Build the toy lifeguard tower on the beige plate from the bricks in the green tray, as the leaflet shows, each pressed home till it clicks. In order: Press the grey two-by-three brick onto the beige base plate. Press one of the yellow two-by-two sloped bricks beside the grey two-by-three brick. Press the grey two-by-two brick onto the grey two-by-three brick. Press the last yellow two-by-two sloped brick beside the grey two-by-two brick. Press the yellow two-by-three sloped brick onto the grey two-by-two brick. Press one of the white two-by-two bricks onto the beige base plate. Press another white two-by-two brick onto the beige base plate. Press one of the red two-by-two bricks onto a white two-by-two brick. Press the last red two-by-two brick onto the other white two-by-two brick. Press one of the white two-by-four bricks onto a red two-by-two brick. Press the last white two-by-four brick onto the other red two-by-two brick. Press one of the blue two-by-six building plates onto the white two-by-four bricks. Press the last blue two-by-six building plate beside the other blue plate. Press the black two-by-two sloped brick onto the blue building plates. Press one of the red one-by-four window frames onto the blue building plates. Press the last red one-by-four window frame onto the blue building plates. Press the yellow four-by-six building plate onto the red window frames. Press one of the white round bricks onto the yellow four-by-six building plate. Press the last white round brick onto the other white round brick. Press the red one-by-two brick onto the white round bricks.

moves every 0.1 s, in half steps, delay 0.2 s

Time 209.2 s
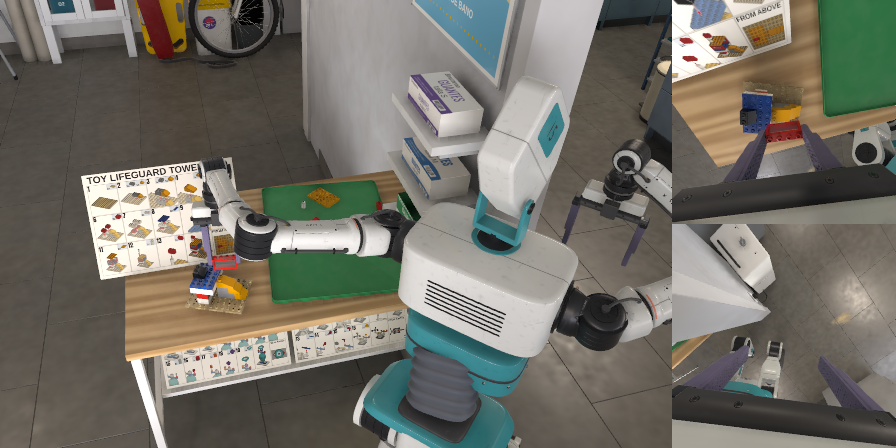C539 R661733521500600500584500446128e709700475 L427773547502598480600499503063e463704496

L469532487498514503500
L487528498500508503500
L496518502
L500508500
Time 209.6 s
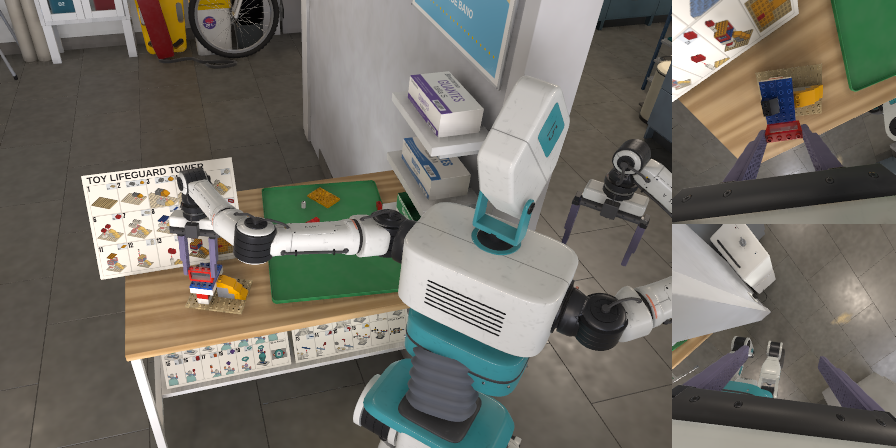C539 R661733521500600500584500446128e709700475 L416779542498598480599500486063e463706496

hold
hold
hold
hold
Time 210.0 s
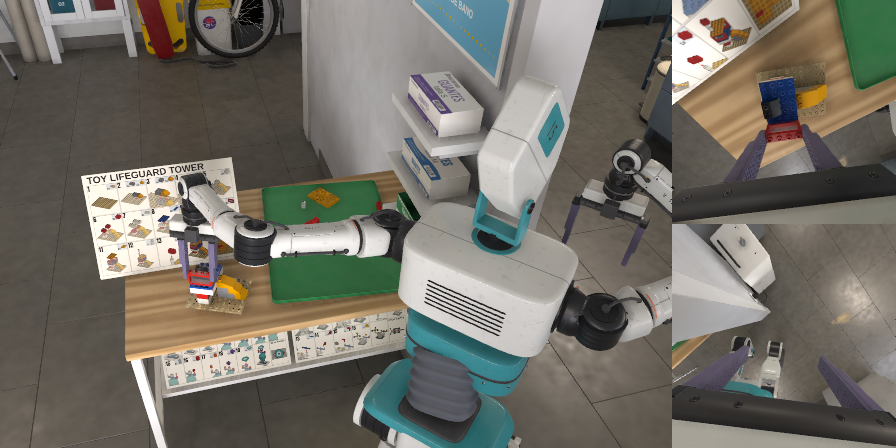C539 R661733521500600500584500446128e709700475 L416780542497598480599500485063e463707495

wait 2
L500502500
L500506500
L500508500500498500500
L500506500
L500504500
hold
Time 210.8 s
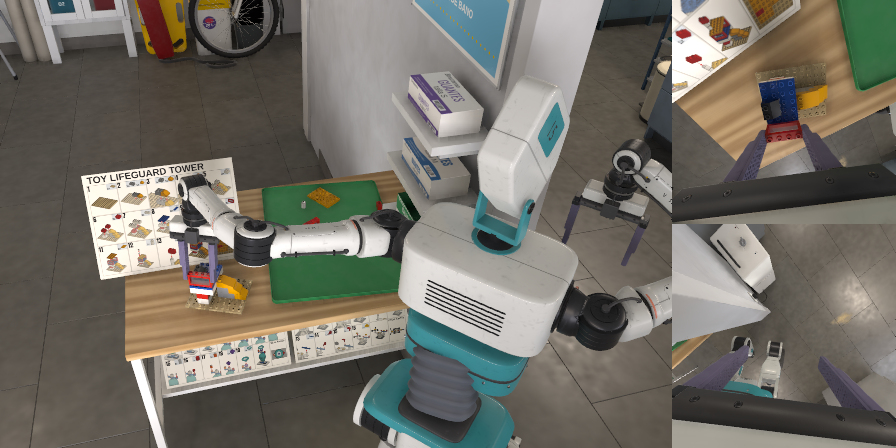C539 R661733521500600500584500446128e709700475 L416782542497598480599500486063e463707495

L501502498
hold
L498502499
hold
L499504502
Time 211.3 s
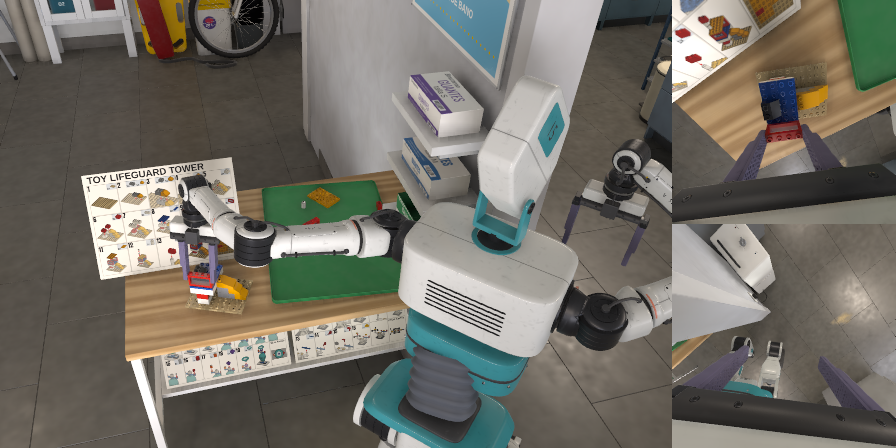C539 R661733521500600500584500446128e709700475 L416782542497598480599500486063e463707495

L500508500
L500518500
L501526498
L501524498
hold
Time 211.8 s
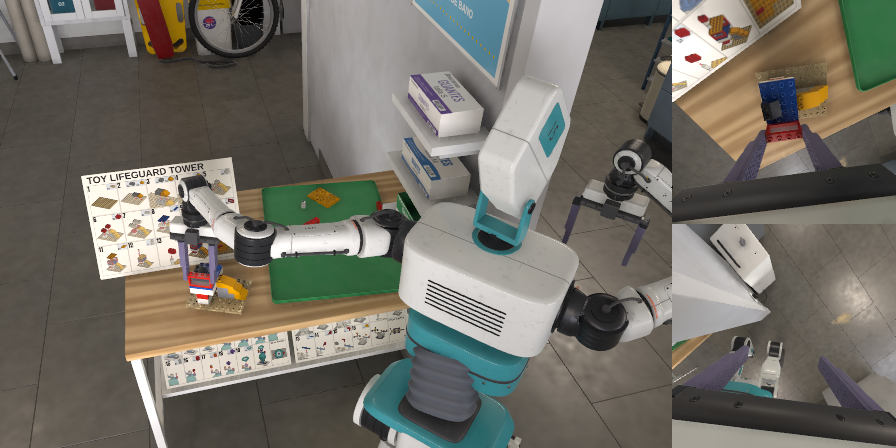C539 R661733521500600500584500446128e709700475 L416783542497598480599500486063e463708496

L500514500
L500504500
L500502500
hold
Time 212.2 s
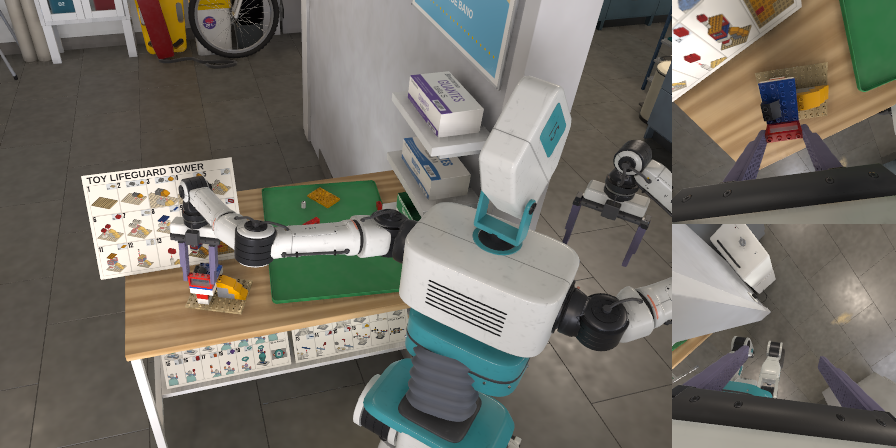C539 R661733521500600500584500446128e709700475 L416783542497598480599501486063e463707495

hold
L500502500500500500514
L500502500500500500509
hold
hold
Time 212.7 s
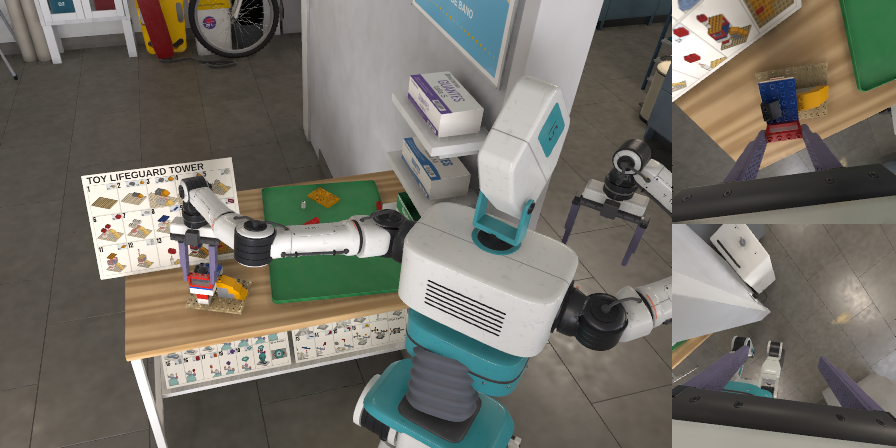C539 R661733521500600500584500446128e709700475 L416783542497598480599501486063e463707495

hold
hold
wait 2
L500490500
L500478500e500498500
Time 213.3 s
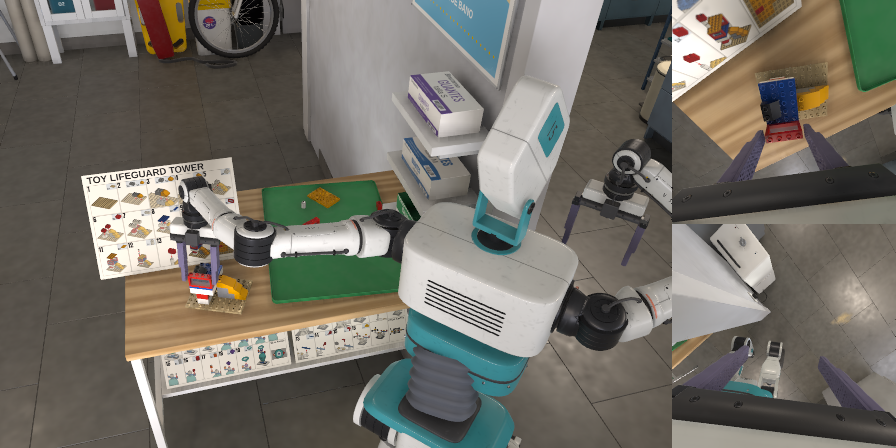C539 R661733521500600500584500446128e709700475 L416783542497598480599500486072e463707495

L502464501
L505456504500502500500
L515466516501506498500
L530484534501508498460
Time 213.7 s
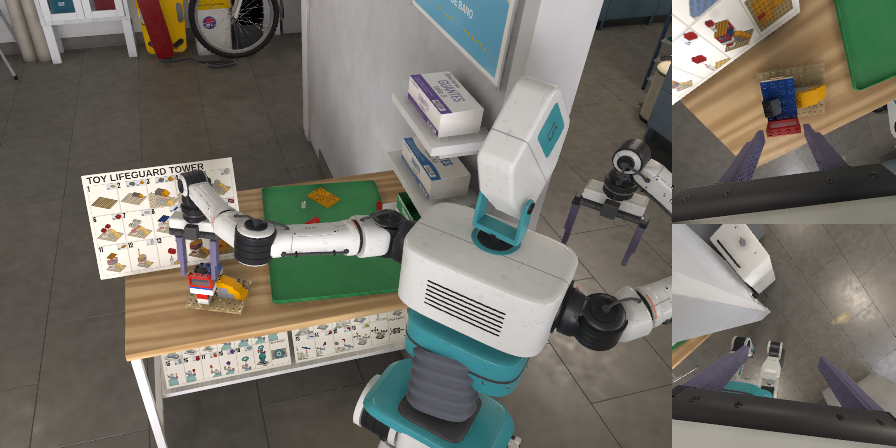C539 R661733521500600500584500446128e709700475 L417776543496598480599501486072e463705495

L549496556503514500460
L565498573506518499460e493504520
L576500583507520498500e491508526
L579502588505522496500e490508534
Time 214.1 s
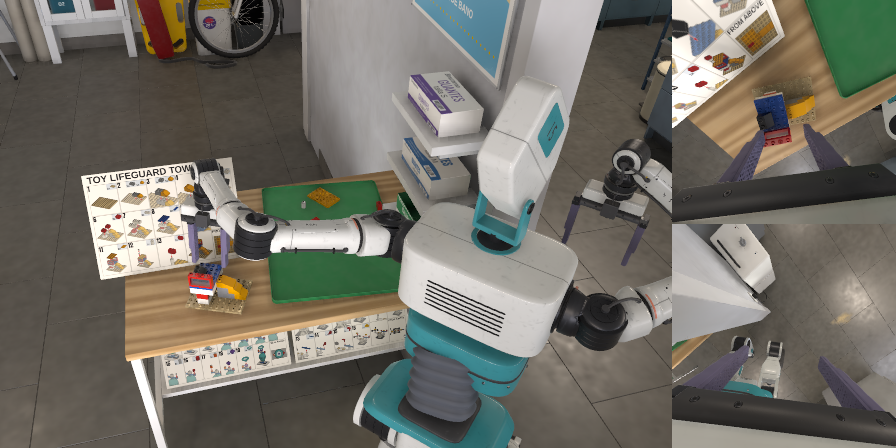C539 R661733521500600500584500446128e709700475 L427773554495598483597501476072e463704498

L579500588505522496476
L578500587508520496500
L578500587508520496500
L579502588506522495500e491514563
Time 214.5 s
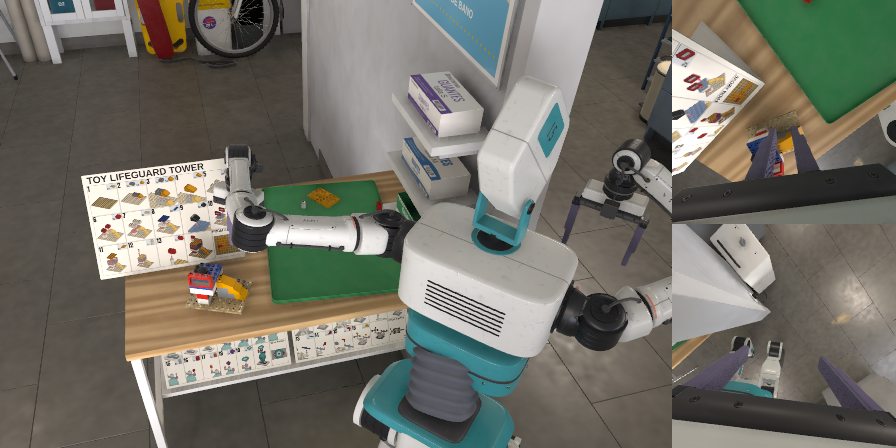C539 R661733521500600500584500446128e709700475 L444773573495599488592500460026e460704507

L579506588505522496500e493516567
L578512587507522498500e497516572
L578530587506522495500e501516573
L578544587506522495500e506518579
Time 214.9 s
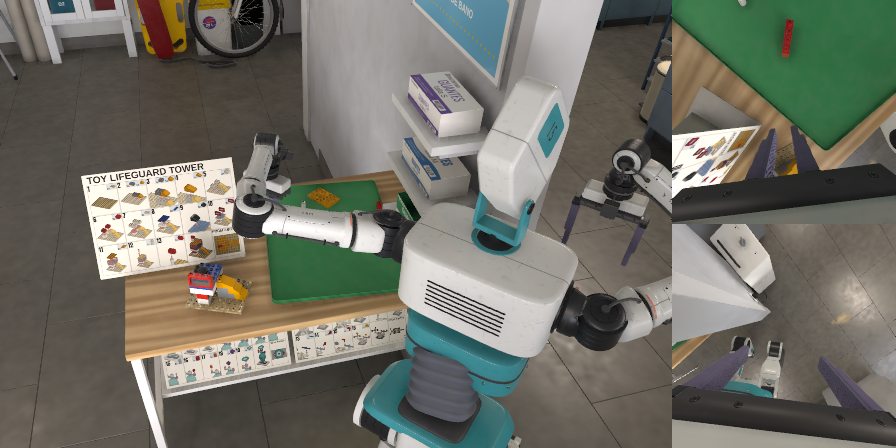C539 R661733521500600500584500446128e709700475 L462775593495600493584500445026e459707522

L578554587505522496500e511522583
L576556586506520495500e517522585
L569548575506518495500e518522570
L555536560505516496500
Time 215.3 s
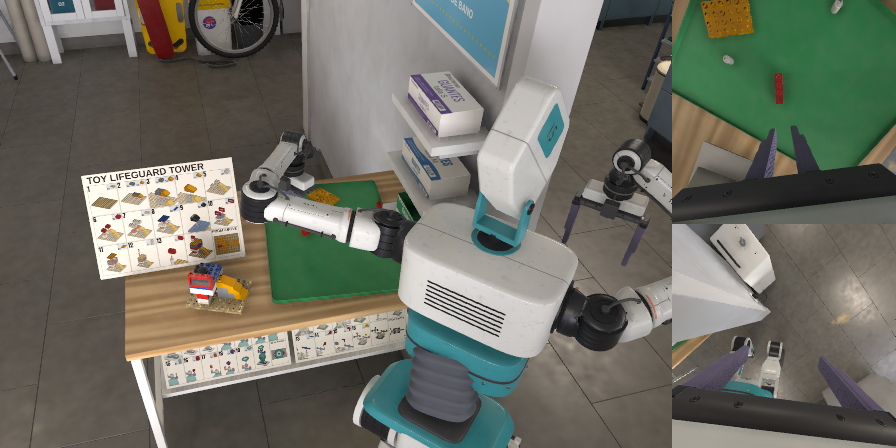C539 R661733521500600500584500446128e709700475 L479786612498600497574499432026e462712541

L536518542504510498500
L517508520503504500500
L504500508503502500500
hold
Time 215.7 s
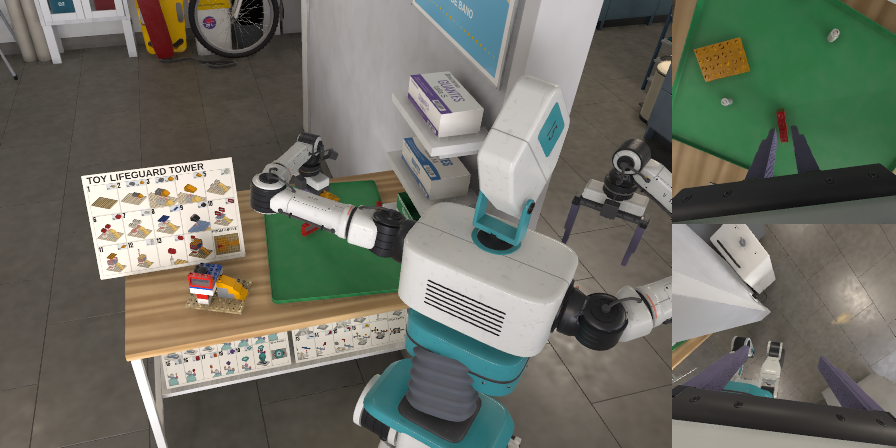C539 R661733521500600500584500446128e709700475 L488791621500600499568500427026e465715550

L500500500
hold
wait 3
L500522500
L500542500
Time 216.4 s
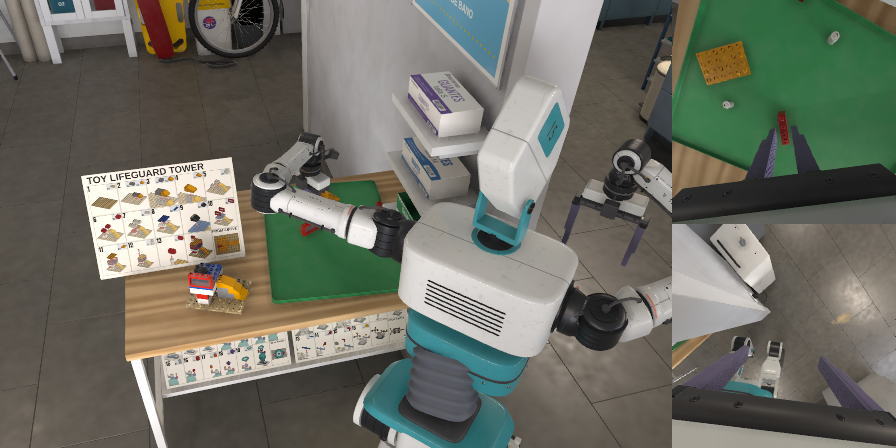C539 R661733521500600500584500446128e709700475 L488791621500600500568500426026e465715550

L499542502
L500530500
L500514500
hold
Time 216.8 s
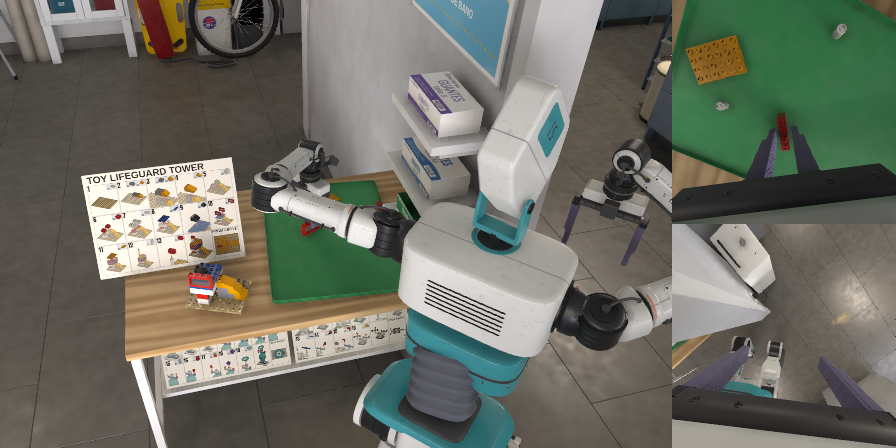C539 R661733521500600500584500446128e709700475 L488799622500600500568500426026e466715552

hold
L500500500500500500474
hold
hold
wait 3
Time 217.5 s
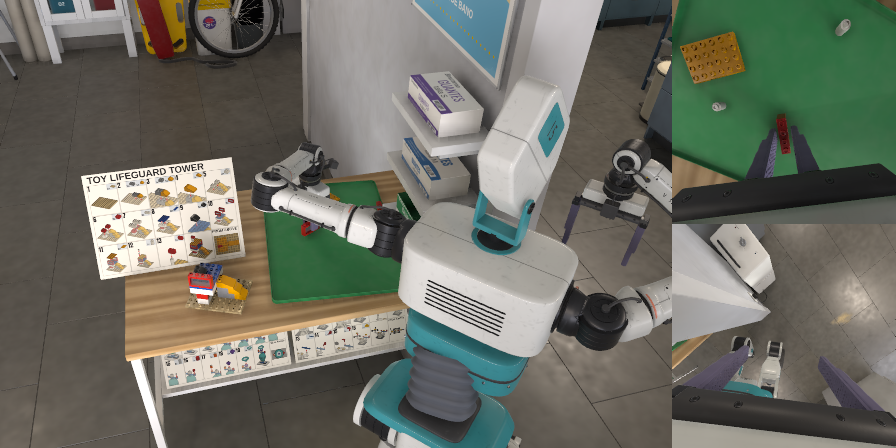C539 R661733521500600500584500446128e709700475 L488800621500600500568500426018e466715552

hold
hold
L500490500
L497476498500502500500
L482454484500506500500
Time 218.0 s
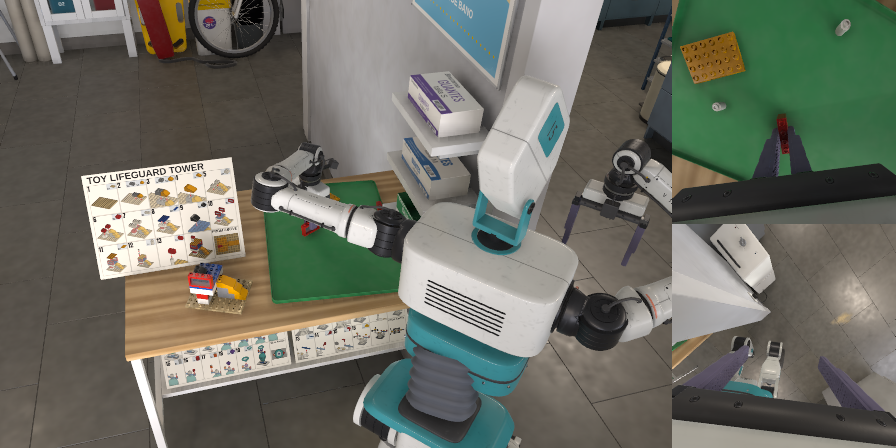C539 R661733521500600500584500446128e709700475 L488799621500600500568500426014e466715552

L465436470500512500500
L441426449500522500500e477488431
L423426433498530499500e478486419
L412432423498532499500e482482413
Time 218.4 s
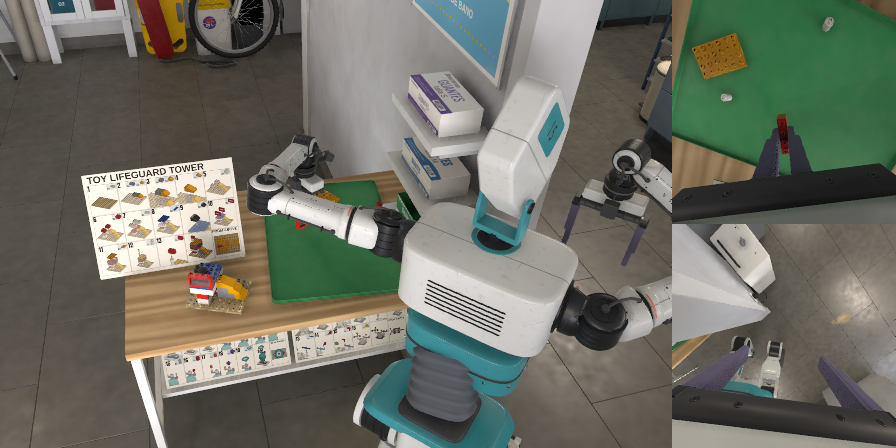C539 R661733521500600500584500446128e709700475 L480786615500600501560501420014e462712542

L408442420497534500500e487488416
L408464420499534502500e492492422
L408488420499534502500e497496426
L406498418497534500500
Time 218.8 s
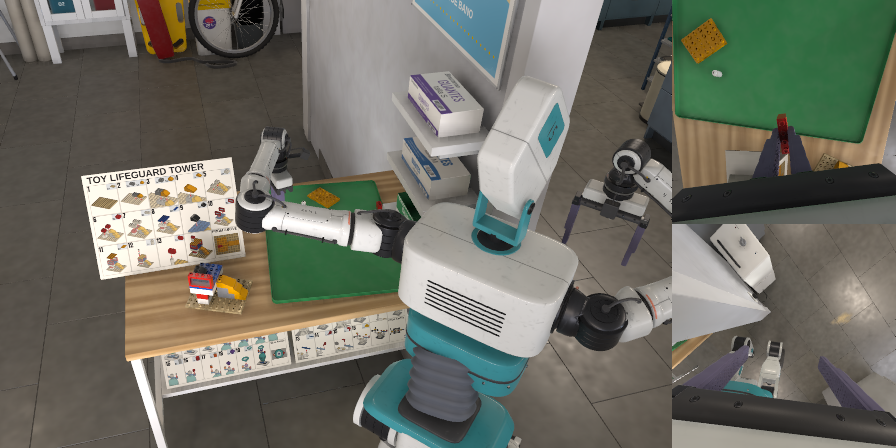C539 R661733521500600500584500446128e709699475 L460774598500600501538501407014e459709522

L406500421499534502500
L406500421499534502500
L408500420499534502500e507506450
L411500422500534500500e506512458
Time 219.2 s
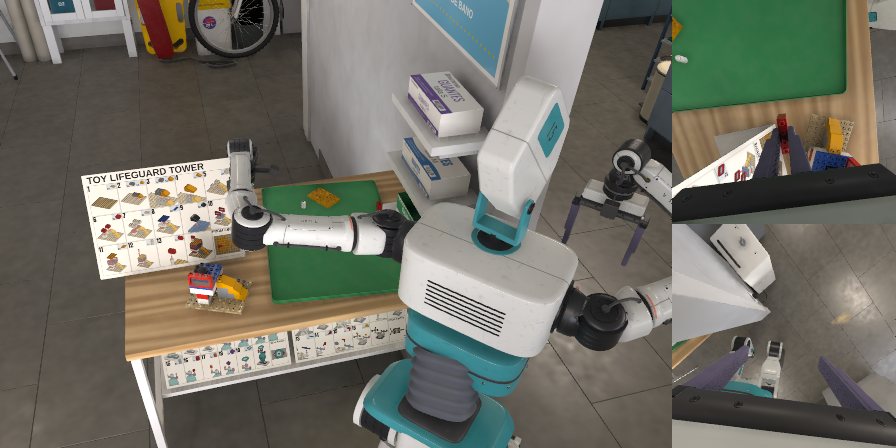C539 R661733521500600500584500446128e709700475 L439773580500600500513500401014e460709508

L418502430500532500500e507508468
L436504445499524502500e504504481
L457510464498516503500
L479522482
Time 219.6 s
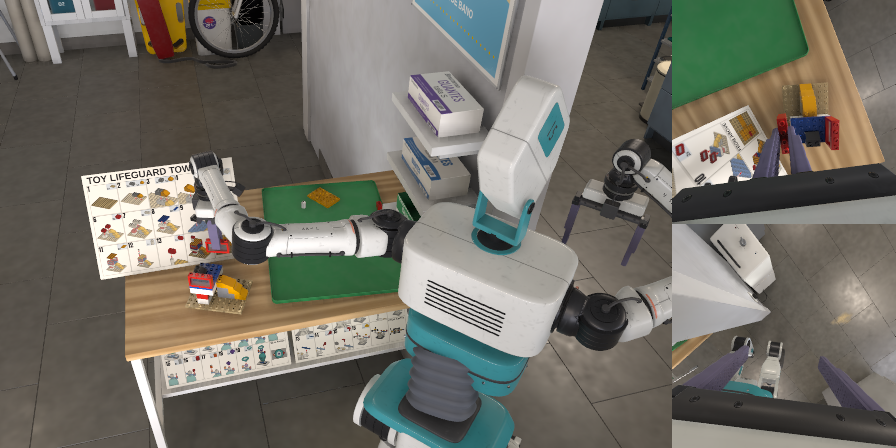C539 R661733521500600500584500446128e709700475 L422774565501600501490501400014e461711501

L494532495499504502500
L499530502
L500518503
L502508501
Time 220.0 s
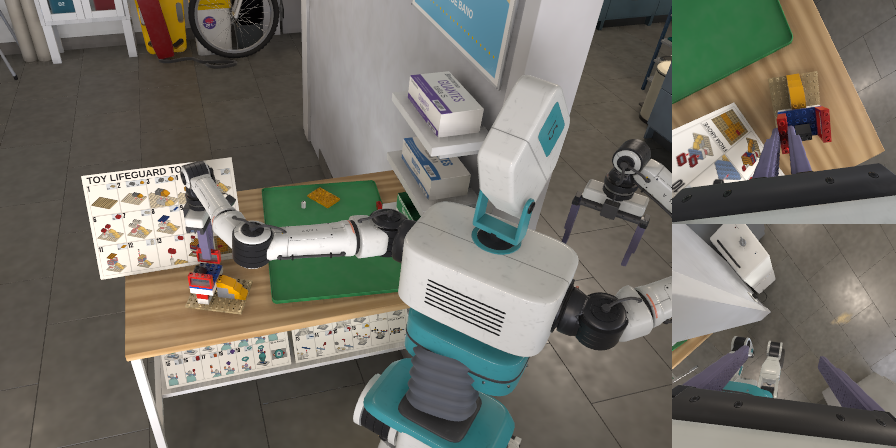C539 R661733521500600500584500446128e709699475 L419779562500600499486499401014e461713500

hold
L500500500
hold
hold
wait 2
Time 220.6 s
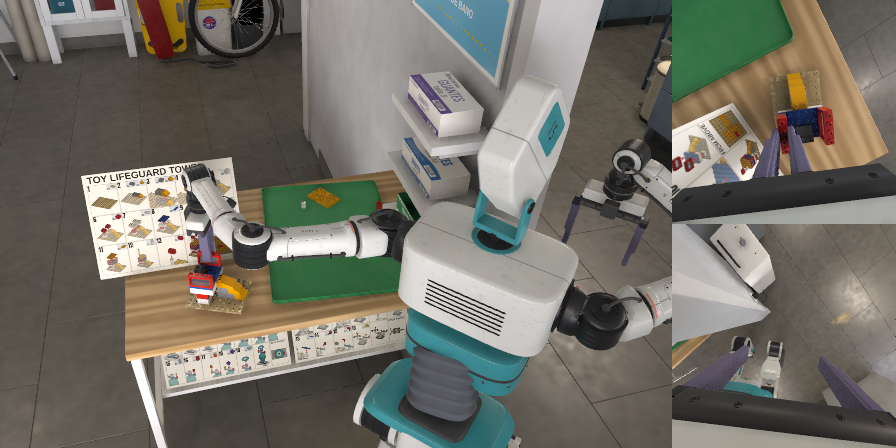C539 R661733521500600500584500446128e709699475 L419781563500600500486500401014e461713500

L500504500
L500506500
L500508500
L500506500
L500504500
hold
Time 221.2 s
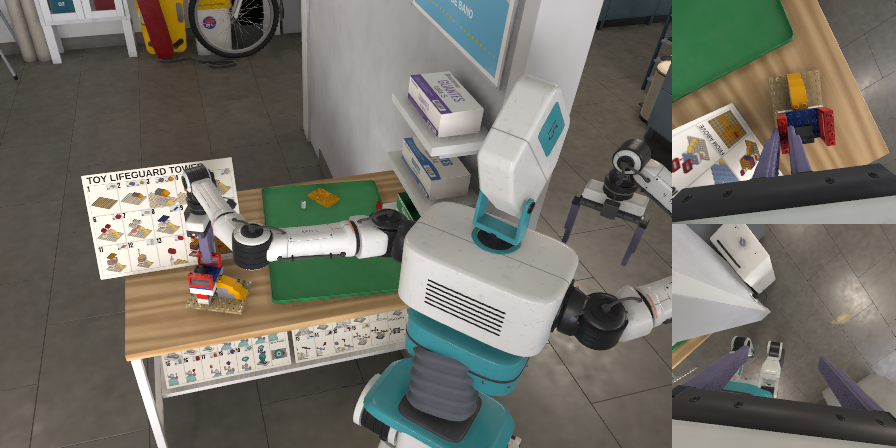C539 R661733521500600500584500446128e709699475 L419782562500600500486500401014e461714500

L498502499501498498500
L497502500
L499504502500500500500
hold
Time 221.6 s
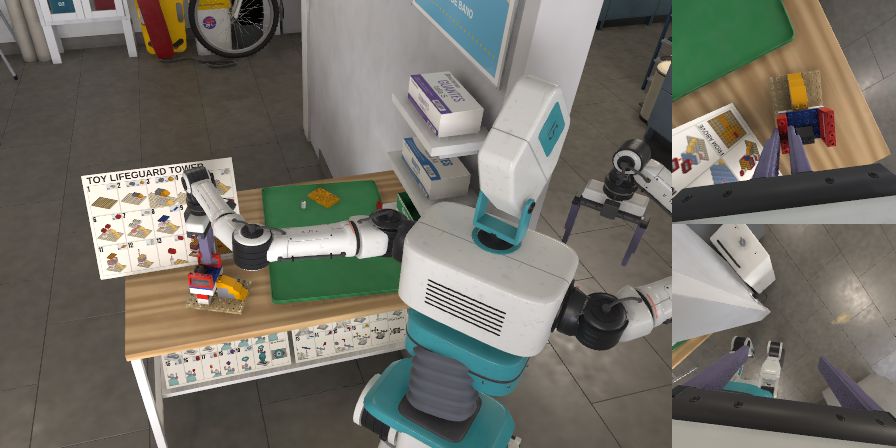C539 R661733521500600500584500446128e709699475 L419782562500600500487500401014e461714500

L502506501
L502508501
L500518500
L500528500
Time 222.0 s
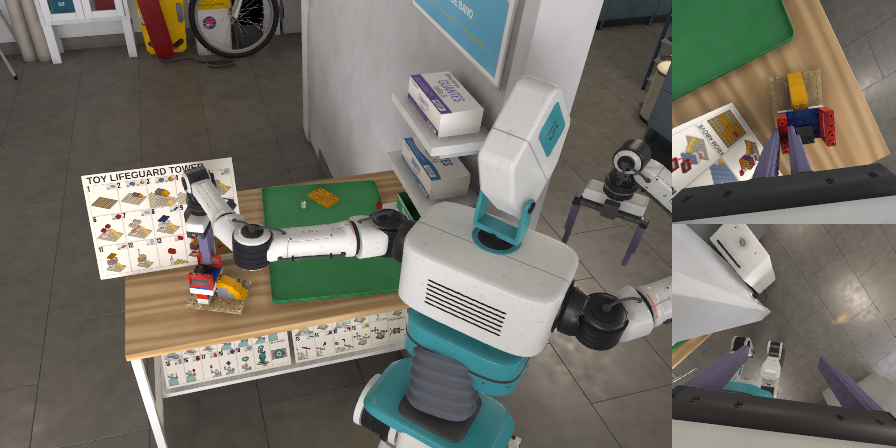C539 R661733521500600500584500446128e709699475 L419782563500600500486500401014e461714500

L500532500
hold
L502522501
L502512501
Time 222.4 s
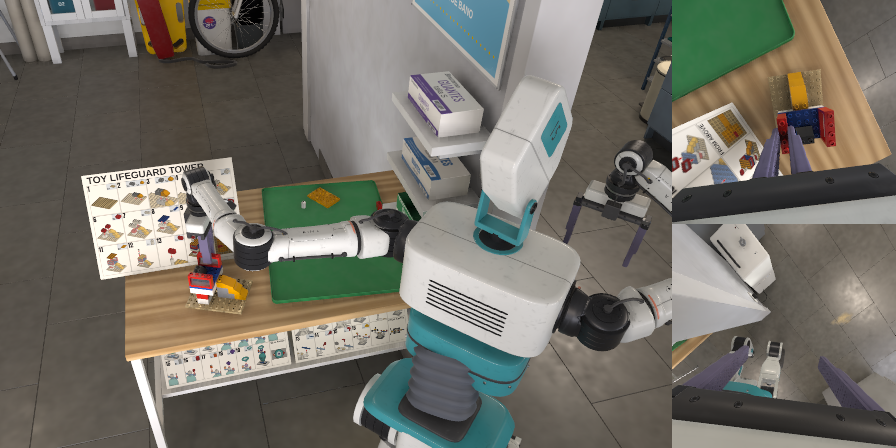C539 R662733521500600500584501446128e709699475 L419782562500600501486501401014e461714500

L502510501
hold
hold
L502500501
L502494501
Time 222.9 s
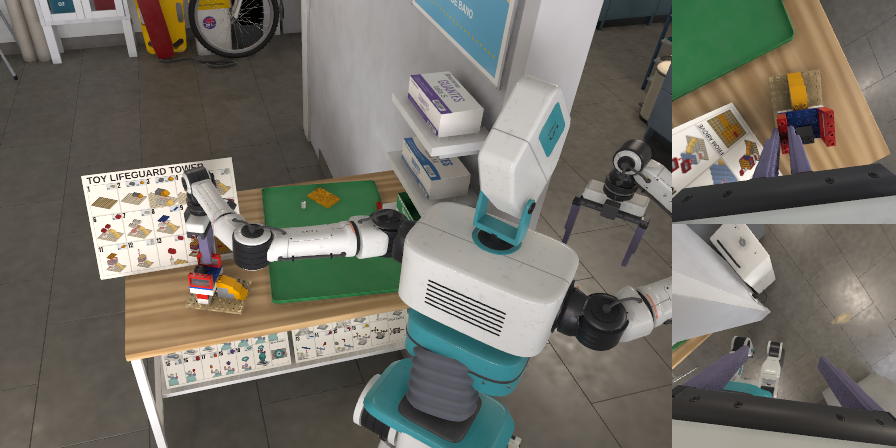C539 R661733521500600500584500446128e709700475 L419782562500600500486500401014e461714500

L500492500
hold
hold
hold
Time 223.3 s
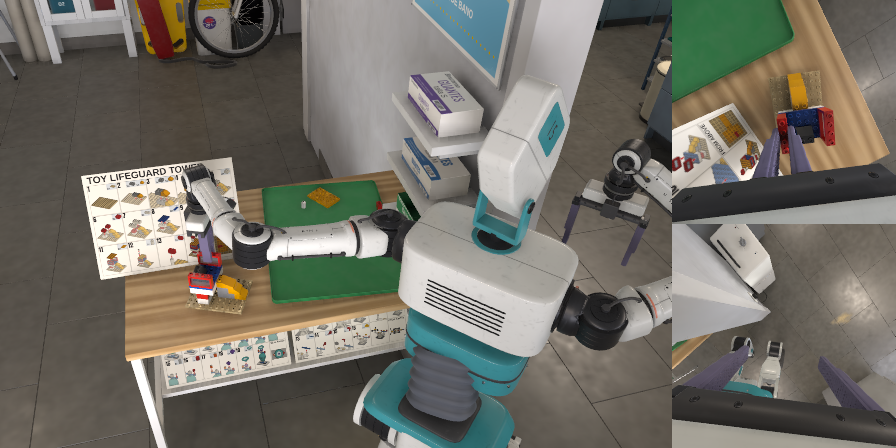C539 R661733521500600500584500446128e709699475 L419781563500600500486500401014e461713500

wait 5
L500502500
L499504502e500510500
L499504502
L500504500
L502504501
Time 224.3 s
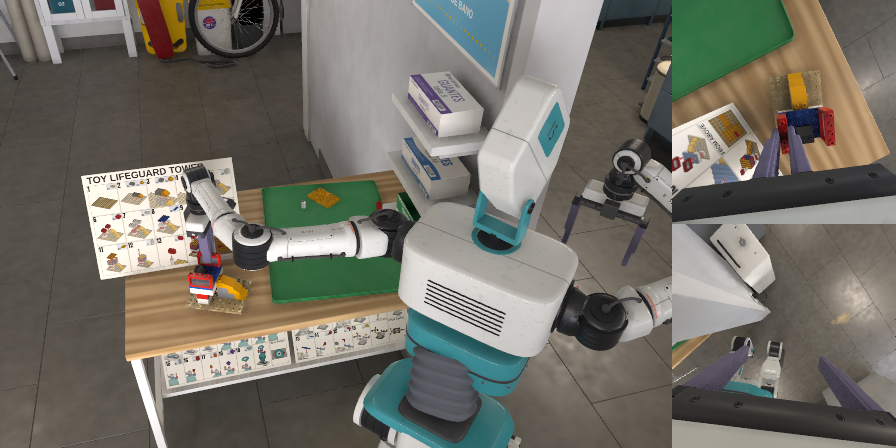C539 R661733521500600500584500446128e709700475 L419782563500600500486500401014e461714500

hold
L503500500
hold
hold
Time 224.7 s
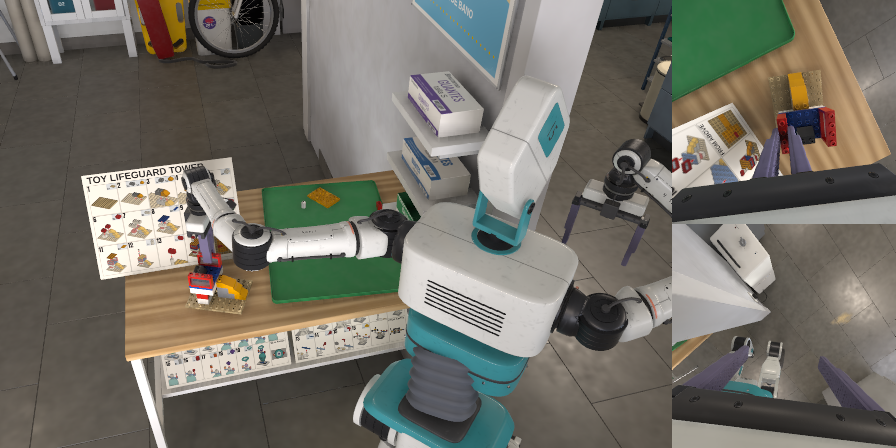C539 R661733521500600500584500446128e709700475 L419782563500600500486500401014e461714500

L498502499
hold
L497502500
L499500502
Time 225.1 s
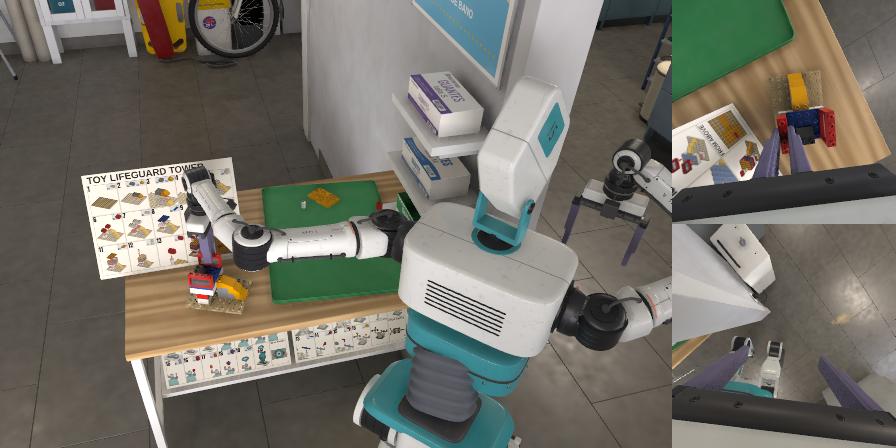C539 R661733521500600500584500446128e709700475 L419782563500600500486500401014e461714500

L502500501
L502502501
L501504498
L501514498
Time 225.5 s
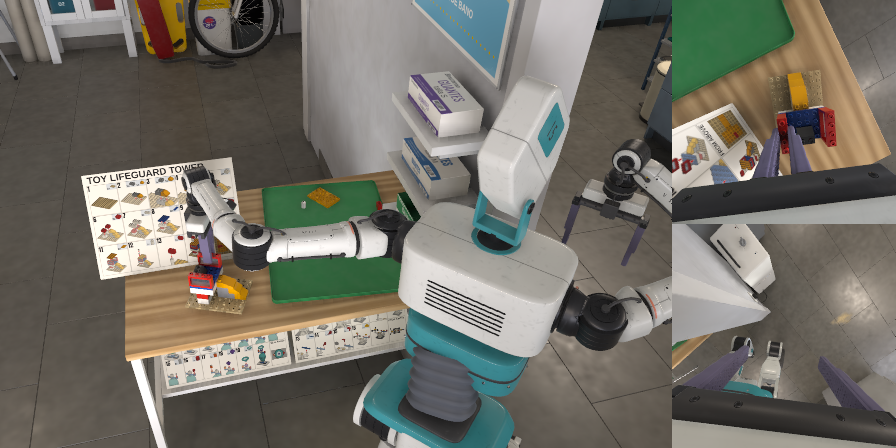C539 R661733521500600500584500446128e709700475 L419782563500600500486500401014e461714500

L500524500
L500526500
L500522500
L500512500
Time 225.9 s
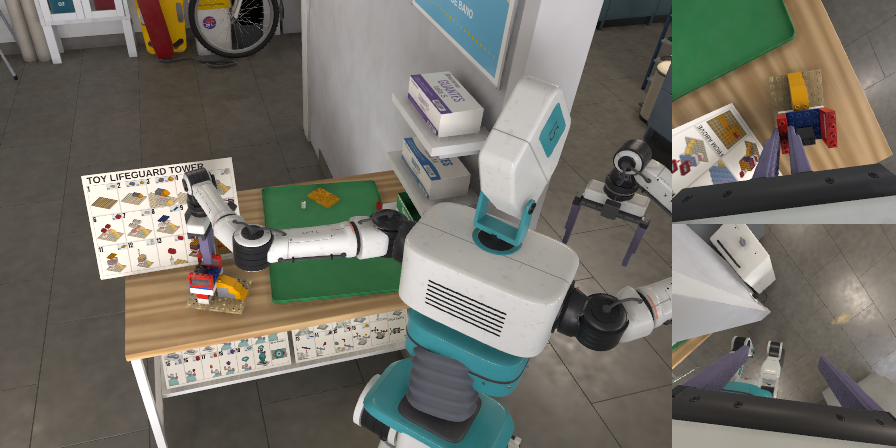C539 R661733521500600500584500446128e709700475 L419783563500600501486500401014e461715500

L500502500
L500500500
hold
hold
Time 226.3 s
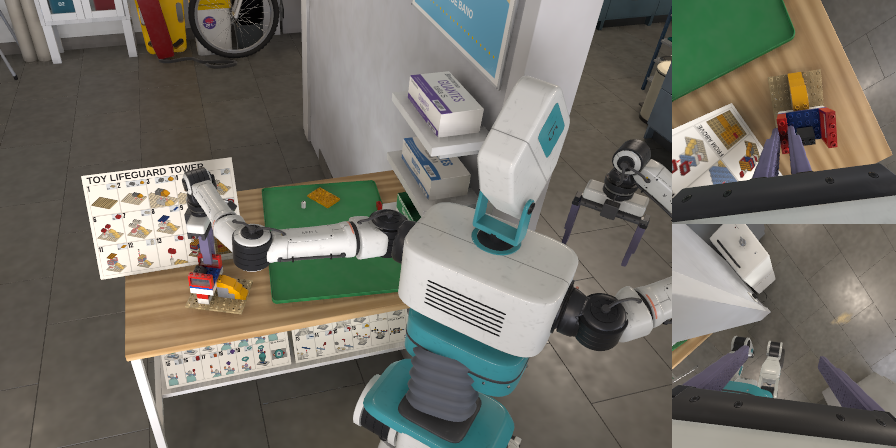C539 R661733521500600500584500446128e709700475 L419783563500600500486500401014e461714500

L501500498500500500514
L501500498500500500510
L500500500
hold
hold
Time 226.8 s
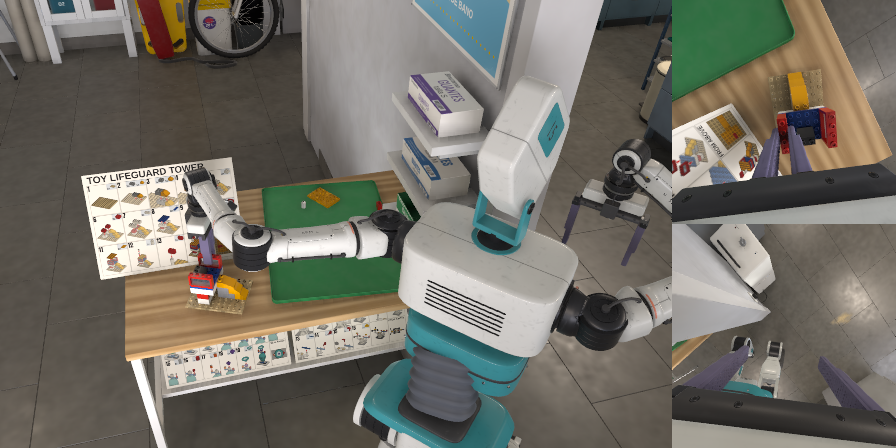C539 R661733521500600500584500446128e709700475 L419783563500600500486500401028e461714500

hold
hold
hold
L500490500
L500476500
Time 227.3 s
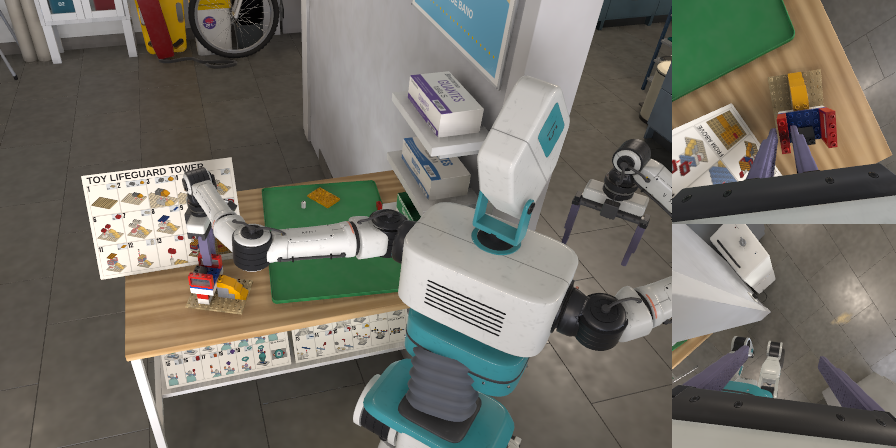C539 R661733521500600500584500446128e709700475 L419783563500600500486500401024e461714500

L502462501
L504456505
L516468522500504500500e497492515
L534486545500508500540e496502519
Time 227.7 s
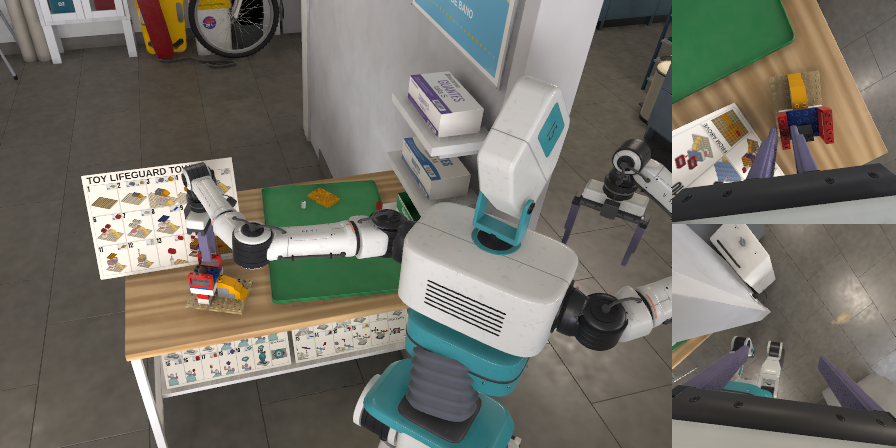C539 R661733521500600500584500446128e709700475 L420777563500600500486500401024e461711500

L552498571500512503540e493498532
L565500587500514503540e492496548
L573500596500516503540e491500563
L575500597500516503520e493498570
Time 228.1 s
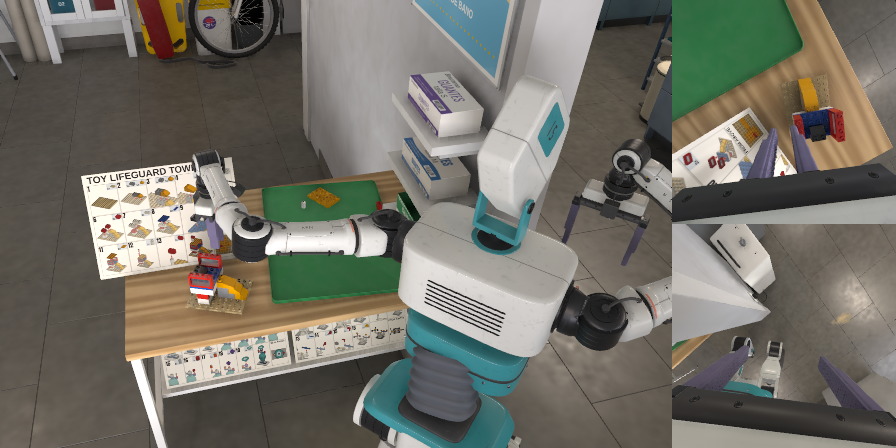C539 R661733521500600500584500446128e709700475 L428774575498600500479500402044e459710508

L574502599500516503500e497502575
L575500600503516502500e501502580
L575500600503516502500e506506584
L574500599503516502500e511510590
